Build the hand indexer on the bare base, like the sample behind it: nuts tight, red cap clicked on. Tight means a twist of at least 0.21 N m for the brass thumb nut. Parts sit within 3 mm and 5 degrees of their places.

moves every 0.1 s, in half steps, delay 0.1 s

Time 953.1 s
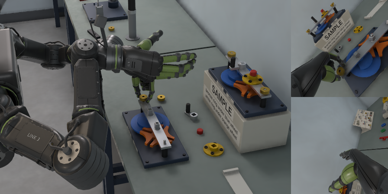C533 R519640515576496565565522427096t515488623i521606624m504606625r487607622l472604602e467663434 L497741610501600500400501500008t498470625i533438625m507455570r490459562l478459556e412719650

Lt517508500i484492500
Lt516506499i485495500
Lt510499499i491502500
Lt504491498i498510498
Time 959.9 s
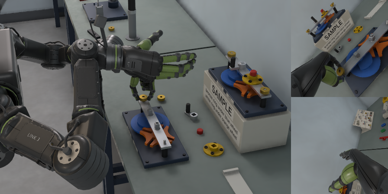C533 R519640515576496565565522427096t515488623i521606624m504606625r487607622l472604602e467663433 L497741610501600500400501500013t514473624i516435625m507455570r490459562l478459556e412719650

Lt496484497i505515496
Lt497482497i504515496
Lt498482498i502516496
Lt501482498i500515496
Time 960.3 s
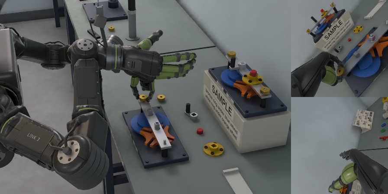C533 R519640515576496565565522427096t515488623i521606624m504606625r487607622l472604602e467663433 L497741610501600500400501500008t504471625i527439625m507455570r490459562l478459556e412719650

Lt496495500i504502500
Lt496498500i504499500
Lt495501499i504497500
Lt498502499i502496500
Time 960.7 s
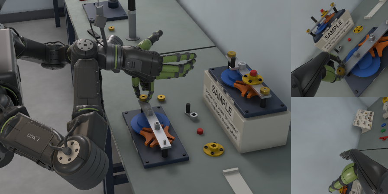C533 R519640515576496565565522427096t515488623i521606624m504606625r487607622l472604602e467663434 L497741610501600500400501500006t498469625i532440625m507455570r490459562l478459556e412719650

Lt505506500i495493500
Lt513509500i487491500
Lt518508500i483493500
Lt514503500i487498500
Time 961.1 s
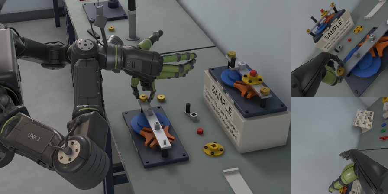C533 R519640515576496565565522427096t515488623i521606624m504606625r487607622l472604602e467663434 L497741610501600500400501500018t509477625i521431625m507455570r490459562l478459556e412719650

Lt508495499i495505499
Lt502487498i500513498
Lt501484497i502516497
Lt497487497i502514497
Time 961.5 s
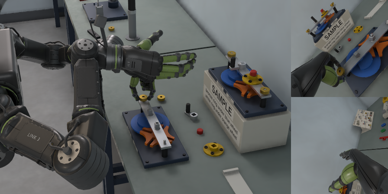C533 R519640515576496565565522427096t515488623i521606624m504606625r487607622l472604602e467663433 L497741610501600500400501500013t517474624i515434625m507455570r490459562l478459556e412719650

Lt497487497
Lt496486497i504514496
Lt496485497i505514496
Lt496484497i506515496
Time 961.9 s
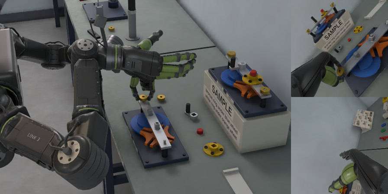C533 R519640515576496565565522427096t515488623i521606624m504606625r487607622l472604602e467663433 L497741610501600500400501500013t513473624i517435626m507455570r490459562l478459556e412719650

Lt496483497
Lt498482497i503516495
Lt500482497i501516495
Lt502482498
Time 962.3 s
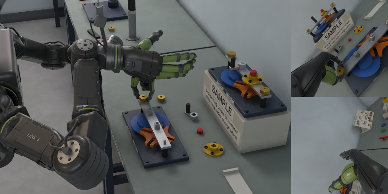C533 R519640515576496565565522427096t515488623i521606624m504606625r487607622l472604602e467663433 L497741610501600500400501500007t503470624i528440625m507455570r490459562l478459556e412719650

Lt496497500i503501500
Lt495501500i504497501
Lt497502500i504496501
Lt502505500i498493500
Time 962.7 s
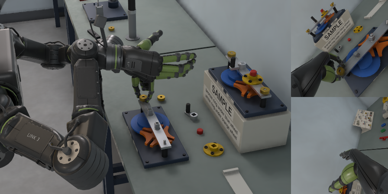C533 R519640515576496565565522427096t515488623i521606624m504606625r487607622l472604602e467663434 L497741610501600500400501500006t498469625i532440625m507455570r490459562l478459556e412719650

Lt510508500i490491500
Lt517508500i484492500
Lt516506500i485495500
Lt510499499i491502499
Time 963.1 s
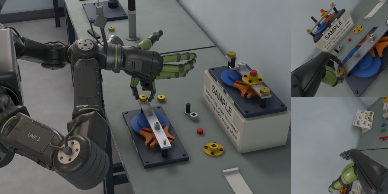C533 R519640515576496565565522427096t515488623i521606624m504606625r487607622l472604602e467663434 L497741610501600500400501500018t510477625i520431626m507455570r490459562l478459556e412719650

Lt504490498i498510498
Lt502484497i502516497
Lt498486497i503515497
Lt497487497
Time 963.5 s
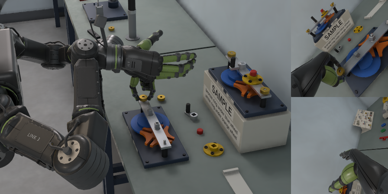C533 R519640515576496565565522427096t515488623i521606624m504606625r487607622l472604602e467663433 L497741610501600500400501500013t516473624i516435625m507455570r490459562l478459556e412719650

Lt496487497i503514496
Lt496486497i504514496
Lt496484497i504514496
Lt496483497i504515496
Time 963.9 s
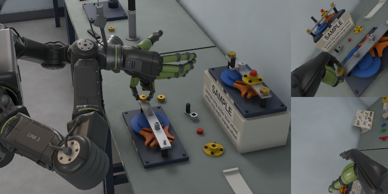C533 R519640515576496565565522427096t515488623i521606624m504606625r487607622l472604602e467663433 L497741610501600500400501500013t511473624i520436625m507455570r490459562l478459556e412719650

Lt497482497i503515496
Lt499482498i502516496
Lt501482498
Lt496496500i504503500
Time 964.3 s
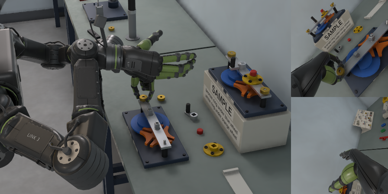C533 R519640515576496565565522427096t515488623i521606624m504606625r487607622l472604602e467663433 L497741610501600500400501500007t503470625i527440625m507455570r490459562l478459556e412719650

Lt496499500i505499500
Lt496501500i505497500
Lt499503499i501495499
Lt507506500i494492500
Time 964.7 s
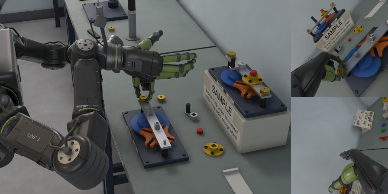C533 R519640515576496565565522427096t515488623i521606624m504606625r487607622l472604602e467663434 L497741610501600500400501500008t497470625i533438625m507455570r490459562l478459556e412719650

L497498499t515508499i487492500
Lt518507499i484494500
Lt513502499i489499500
Lt506494499i495507499
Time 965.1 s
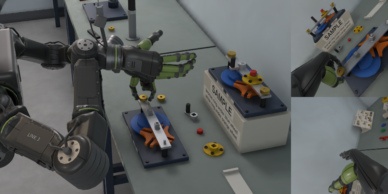C533 R519640515576496565565522427096t515488623i521606624m504606625r487607622l472604602e467663434 L497741610501600500400501500019t514477624i518430625m507455570r490459562l478459556e412719650

Lt502487498i500514498
Lt501485498i502515497
Lt497487497
Lt496487497i503513496
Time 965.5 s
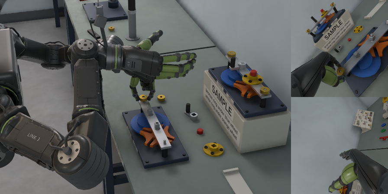C533 R519640515576496565565522427096t515488623i521606624m504606625r487607622l472604602e467663433 L497741610501600500400501500013t517473624i516435625m507455570r490459562l478459556e412719650

Lt495486497i503514496
Lt495485497i504514496
Lt496484497i505515496
Lt497483497i505515496
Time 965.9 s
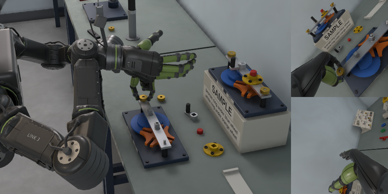C533 R519640515576496565565522427096t515488623i521606624m504606625r487607622l472604602e467663433 L497741610501600500400501500012t510473625i521436626m507455570r490459562l478459556e412719650

Lt498482497i503516495
Lt500482498i500515496
Lt502482498i498515496
Lt496497500i504500500
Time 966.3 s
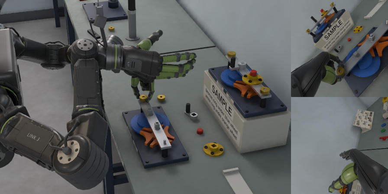C533 R518640515576496565565522427096t515488623i521606624m504606625r487607622l472604602e467663434 L497741610501600500400501500005t501469625i528441625m507455570r490459562l478459556e412719650

Lt495500500i505497500
Lt497502500i503495500
Lt503505499i497493500
L497498499t512508500i489492500
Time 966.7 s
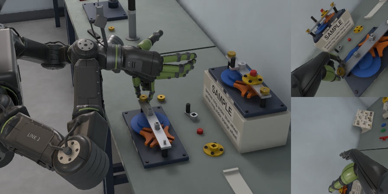C533 R519640515576496565565522427096t515488623i521606624m504606625r487607622l472604602e467663434 L497741610501600500400501500008t497470625i532438625m507455570r490459562l478459556e412719650

Lt518508500i484493500
Lt516504500i487497500
Lt509497498i493504499
Lt503489498i499511498
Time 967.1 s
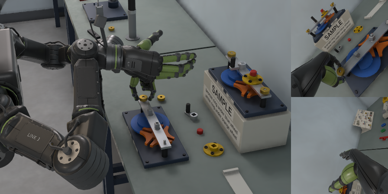C533 R519640515576496565565522427096t515488623i521606624m504606625r487607622l472604602e467663433 L497741610501600500400501500017t517476624i515431625m507455570r490459562l478459556e412719650

Lt501485497i502515497
Lt497487497i502514497
hold
Lt496486497i503514496
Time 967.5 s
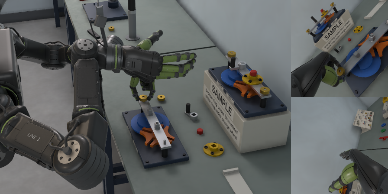C533 R519640515576496565565522427096t515488623i521606624m504606625r487607622l472604602e467663433 L497741610501600499400501500013t516473624i515435625m507455570r490459562l478459556e412719650

Lt496486497i505514496
Lt495484497i505515496
Lt496483497i505515496
Lt497482497i503515496
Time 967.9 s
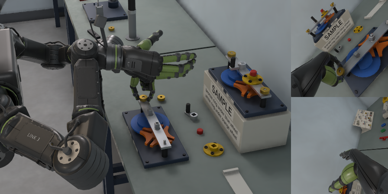C533 R519640515576496565565522427096t515488623i521606624m504606625r487607622l472604602e467663433 L497741610501600500400501500011t508473624i523437625m507455570r490459562l478459556e412719650

Lt499482498i501516496
Lt502482498i499515496
Lt496496500i503502500
Lt496500500i505498500
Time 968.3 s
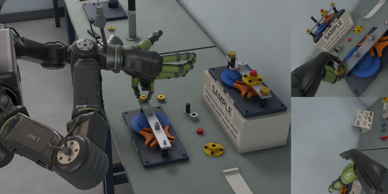C533 R518640515576496565565522427096t515488623i521606624m504606625r487607622l472604602e467663434 L497741610501600500400501500004t500468625i529442625m507455570r490459562l478459556e412719650

Lt496501500i504496500
Lt501504500i500494500
Lt508507500i492492500
Lt516508499i485492500
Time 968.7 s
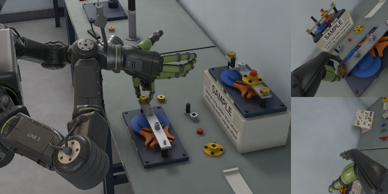C533 R519640515576496565565522427096t515488623i521606624m504606625r487607622l472604602e467663434 L497741610501600500400501500011t500472625i530435625m507455570r490459562l478459556e412719650

Lt517506499i484494500
Lt511500499i490500500
Lt505492499i497508499
Lt501486497i501515497
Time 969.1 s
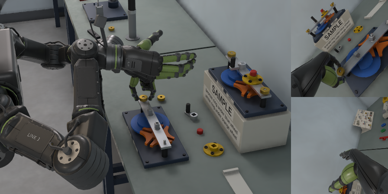C533 R519640515576496565565522427096t515488623i521606624m504606625r487607622l472604602e467663433 L497741610501600500400501500018t516476624i515431625m507455570r490459562l478459556e412719650

Lt498486497i502515496
hold
Lt497487497i503514496
Lt496486497i504514496
Lt496485497i506514496
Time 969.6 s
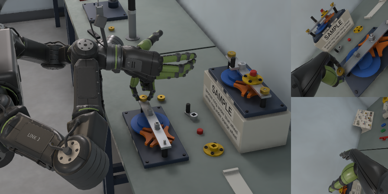C533 R519640515576496565565522427096t515488623i521606624m504606625r487607622l472604602e467663433 L497741610501600500400501500013t514474624i516435625m507455570r490459562l478459556e412719650

Lt496484497i505515496
Lt497483497i504516496
Lt499482498i502516496
Lt500482498
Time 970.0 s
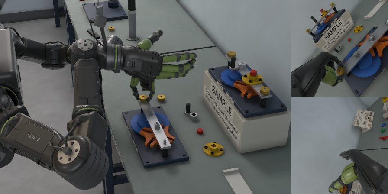C533 R519640515576496565565522427096t515488623i521606624m504606625r487607622l472604602e467663433 L497741610501600500400501500010t505471624i525438625m507455570r490459562l478459556e412719650

Lt496495500i504503500
Lt496498500i504500500
Lt496501500i505497500
Lt499502500i502496500
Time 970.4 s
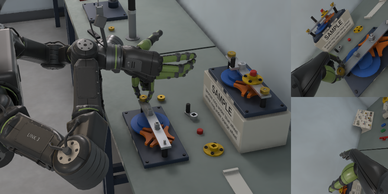C533 R519640515576496565565522427096t515488623i521606624m504606625r487607622l472604602e467663434 L497741610501600500400501500006t499469625i531441625m507455570r490459562l478459556e412719650

Lt505506500i495493500
Lt513508500i487492500
Lt517508500i483493500
Lt514503499i487498499
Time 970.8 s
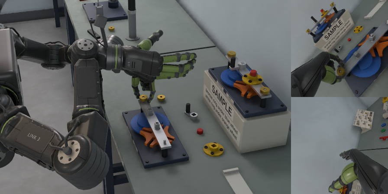C533 R519640515576496565565522427096t515488623i521606624m504606625r487607622l472604602e467663434 L497741610501600500400501500016t506475625i524432625m507455570r490459562l478459556e412719650

Lt508495499i494505499
Lt503488498i500512498
Lt501485497i502515497
Lt497487497i502514497
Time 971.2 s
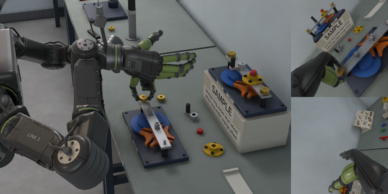C533 R519640515576496565565522427096t515488623i521606624m504606625r487607622l472604602e467663433 L497741610501600500400501500014t517474624i515434625m507455570r490459562l478459556e412719650

Lt497487497i503514497
Lt496486497i504514496
Lt496485497i505514496
Lt496484497i505515496
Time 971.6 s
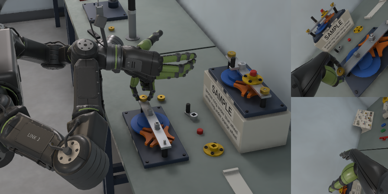C533 R519640515576496565565522427096t515488623i521606624m504606625r487607622l472604602e467663433 L497741610501600500400501500013t513474624i517435625m507455570r490459562l478459556e412719650

Lt496483497i504515496
Lt498482497i503516496
Lt500482498
Li499515496
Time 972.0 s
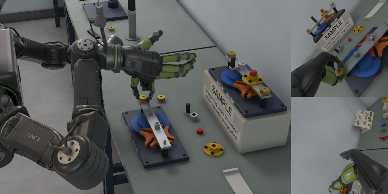C533 R519640515576496565565522427096t515488623i521606624m504606625r487607622l472604602e467663433 L497741610501600500400501500008t503470624i527439625m507455570r490459562l478459556e412719650

Lt497497500i504501500
Lt495500500i505498500
Lt497502500i504496500
Lt502505500i498493500
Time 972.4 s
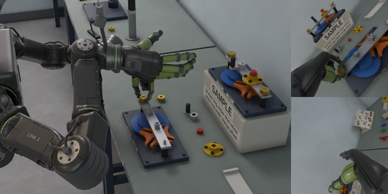C533 R519640515576496565565522427096t515488623i521606624m504606625r487607622l472604602e467663434 L497741610501600500400501500006t498469625i532440625m507455570r490459562l478459556e412719650

Lt510508500i490491500
Lt516508500i484492500
L497498499t516506499i485495500
Lt511499499i492503499
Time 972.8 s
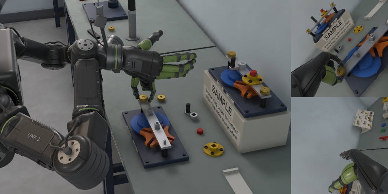C533 R519640515576496565565522427096t515488623i521606624m504606625r487607622l472604602e467663434 L497741610501600500400501500017t507475625i523431626m507455570r490459562l478459556e412719650

Lt505490498i498510498
Lt501485497i501516497
Lt497486497i502515497
hold
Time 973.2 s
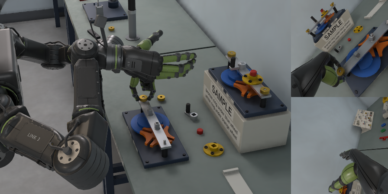C533 R519640515576496565565522427096t515488623i521606624m504606625r487607622l472604602e467663433 L497741610501600500400501500013t517473624i515434625m507455570r490459562l478459556e412719650

Lt496487497i503514496
Lt496486497i504514496
Lt495485497i505515496
Lt496483497i506515496
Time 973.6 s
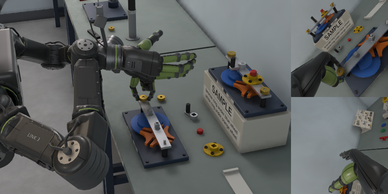C533 R519640515576496565565522427096t515488623i521606624m504606625r487607622l472604602e467663433 L497741610501600500400501500013t512474624i518435625m507455570r490459562l478459556e412719650

Lt497482497i504516495
Lt499482498i502516496
Lt501482498i499515496
Lt496496500i503502500
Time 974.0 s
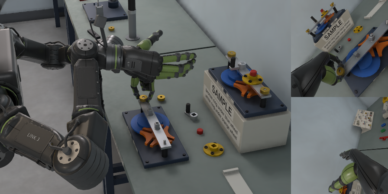C533 R519640515576496565565522427096t515488623i521606624m504606625r487607622l472604602e467663433 L497741610501600500400501500007t503470625i528440625m507455570r490459562l478459556e412719650

Lt496499500i504499500
Lt496501500i505497500
Lt500503500i501495500
Lt507507500i494492500
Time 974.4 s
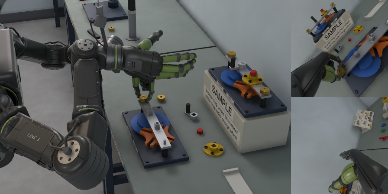C533 R519640515576496565565522427096t515488623i521606624m504606625r487607622l472604602e467663434 L497741610501600500400501500007t497469625i533439625m507455570r490459562l478459556e412719650

Lt515509500i486492500
Lt517507500i483494500
Lt513501499i489499500
Lt506493498i495507499
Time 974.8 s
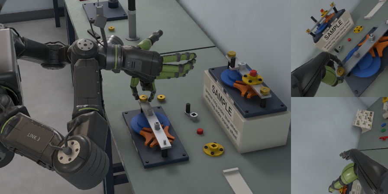C533 R519640515576496565565522427096t515488623i521606624m504606625r487607622l472604602e467663434 L497741610501600500400501500019t513477625i517430625m507455570r490459562l478459556e412719650

Lt502486497i501514497
Lt501485497i502515497
Lt497487497i502514496
Lt496487497i503514496
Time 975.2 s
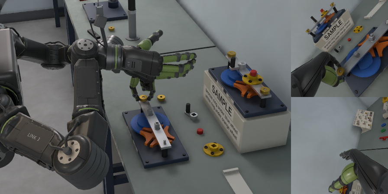C533 R519640515576496565565522427096t515488623i521606624m504606625r487607622l472604602e467663433 L497741610501600500400501500013t516473624i515434625m507455570r490459562l478459556e412719650

Lt496486497i504514496
Lt495485497i505514496
Lt496484497i505515496
Lt496483497i504516496
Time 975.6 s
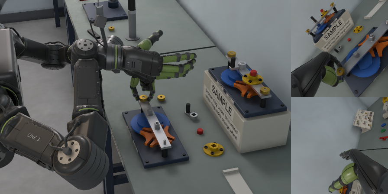C533 R519640515576496565565522427096t515488623i521606624m504606625r487607622l472604602e467663433 L497741610501600500400501500012t510473624i521436625m507455570r490459562l478459556e412719650

Lt498482497
Lt500482498i500516496
Lt502482498
Lt496497500i505501500
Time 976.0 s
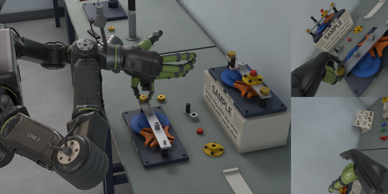C533 R519640515576496565565522427096t515488623i521606624m504606625r487607622l472604602e467663433 L497741610501600500400501500005t501469625i528441626m507455570r490459562l478459556e412719650

Lt495500500i505498500
Lt497502500i503496500
Lt503506500i497493500
L497500499t512508500i489491500
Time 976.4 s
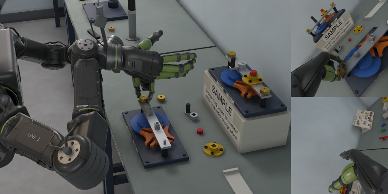C533 R519640515576496565565522427096t515488623i521606624m504606625r487607622l472604602e467663434 L497741610501600500400501500009t498470625i532437625m507455570r490459562l478459556e412719650

Lt517508499i484492499
Lt515504499i486497500
Lt509497498i493504499
Lt504489498i499512498
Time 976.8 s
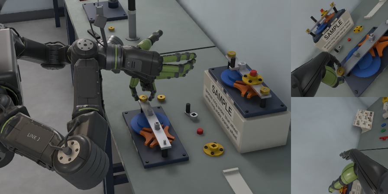C533 R519640515576496565565522427096t515488623i521606624m504606625r487607622l472604602e467663434 L497741610501600500400501500019t515477624i516430625m507455570r490459562l478459556e412719650

Lt501485497i502516497
Lt497487498
Lt497487497
Lt496486497i503514496
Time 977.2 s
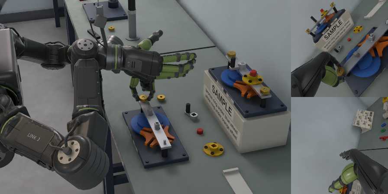C533 R519640515576496565565522427096t515488623i521606624m504606625r487607622l472604602e467663433 L497741610501600499400501500013t515473624i515434625m507455570r490459562l478459556e412719650

Lt496486497i505514496
Lt495484497i505515495
Lt496483497i505515495
Lt497482497i503516495
